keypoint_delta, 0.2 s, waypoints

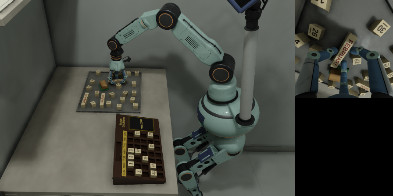R -157 928 1404, -1 100 1, 18 1 -98, 38, tips 0 -27 147, 24 14 147, -23 14 146. Base. Camera 960, 1 60 80, 100 -2 0

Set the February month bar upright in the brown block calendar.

R500500500501500496499500505t500503501i500500500m500500500 B500500500
